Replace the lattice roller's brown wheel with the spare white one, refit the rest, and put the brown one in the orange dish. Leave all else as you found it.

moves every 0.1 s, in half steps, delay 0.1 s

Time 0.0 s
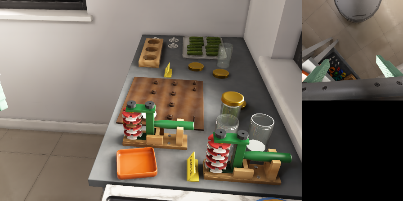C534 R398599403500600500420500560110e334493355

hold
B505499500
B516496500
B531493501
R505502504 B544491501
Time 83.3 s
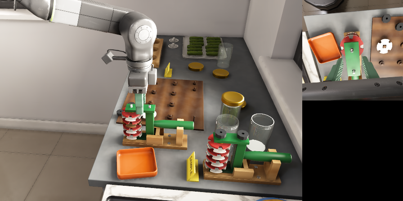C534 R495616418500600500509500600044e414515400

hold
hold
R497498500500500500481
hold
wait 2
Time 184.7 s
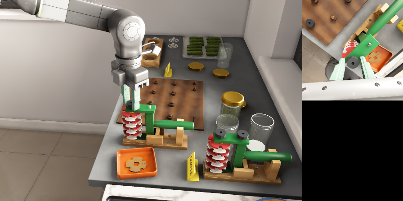C534 R488614419500600500566500425035e409511399

R497498498500492500500
R497498498500454500500
R497498500500414500500
R497498500500394500500
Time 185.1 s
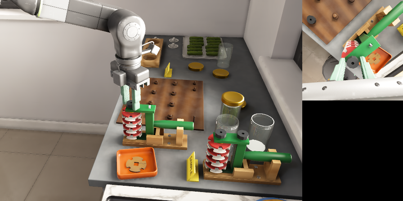C534 R488614419500600500581500442034e409511399

R497498500502390501500
R498498499502392501500
R498498499500392500500
R496498499501390498500
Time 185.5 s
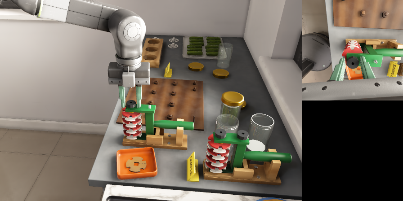C534 R488614419500600500598500520034e409512399

R496498499501390498500
R498498499500390500500
R498498499499390502500
R497498500500392500500
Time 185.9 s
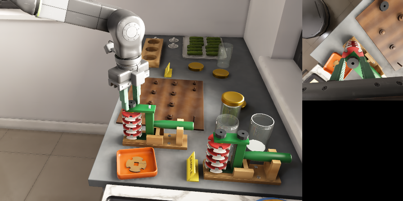C534 R488614419500600500551500586034e409512399

R497498500502392501500
R496498499502390501500
R498498499500390500500
R498496499501390498500
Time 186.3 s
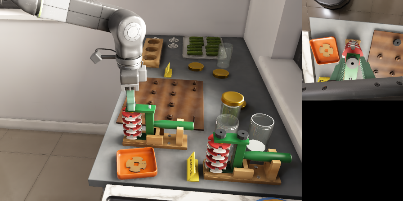C534 R488614419499600500472500596034e409512399

R497498500500390500500
R496498499500392500500
R497498500500392500500
R498498499500390500500
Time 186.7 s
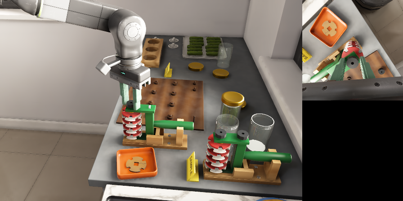C534 R488614419500600500411500545034e409512399

R497498500500390500500
R497498500500390500500
R496498499501392498500
R497498498503392500500
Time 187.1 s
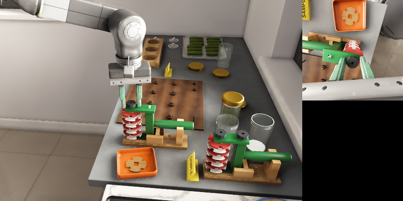C534 R488614419500600499407500464034e409511399

R498498499500390500500
R498498499500390500500
R497498500500390500500
R497498500500392500500
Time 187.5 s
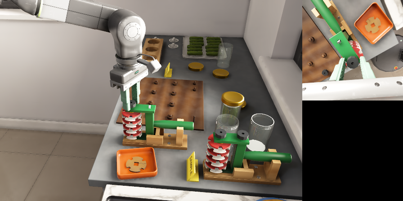C534 R488614419500600500463500407034e409512399

R497498500500398500500
R497498500500436500500
hold
hold
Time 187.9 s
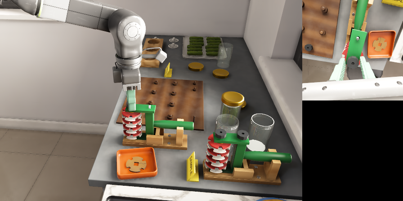C534 R488614419500600499520499402034e409512399

R497498498501500498482
hold
R497498500500500500500
hold
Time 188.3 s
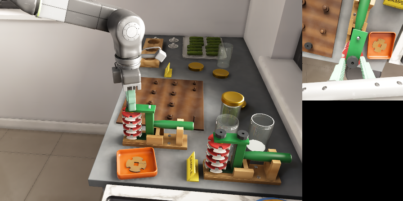C534 R488614419501600500521500402027e409511399

hold
hold
R498500499502508501500
R498500499500546500500
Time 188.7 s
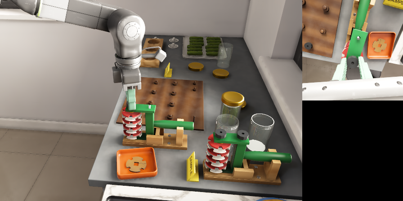C534 R488614419500600500520500402027e409511399

R498500499500586500500
R496500499500606500500
R496500499500610500500
R497500498500610500500
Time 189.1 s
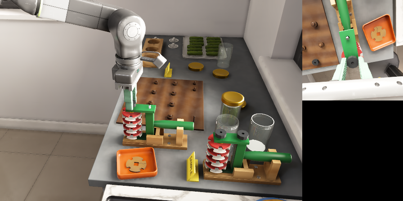C534 R488614419500600500458500409027e409511399

R497500498500610500500
R497500498498610499500
R497500500497608500500
R497500500499608502500
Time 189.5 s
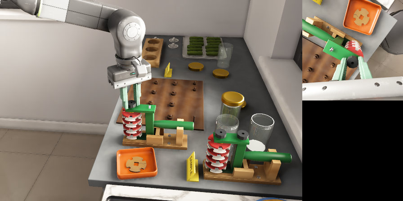C534 R488614419500600500405500470027e409512399

R497500498500610500500
R497500498500610500500
R496500499500610500500
R496500499497610500500
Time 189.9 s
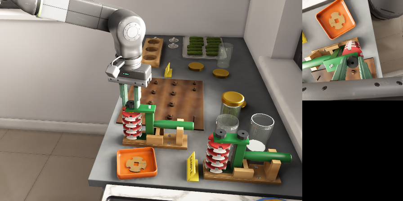C534 R488614419500600500413500549027e409511399

R496500499499610502500
R497500498500608500500
R496500499500608500500
R496500499500610500500
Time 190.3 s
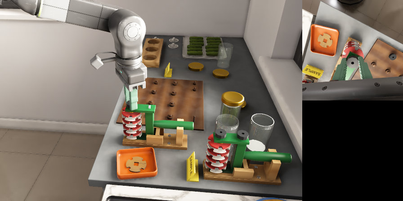C534 R488614419500600501477499597027e409511399

R496500499499610502500
R496500499499610502500
R496500499499610502500
R496500499499610502500
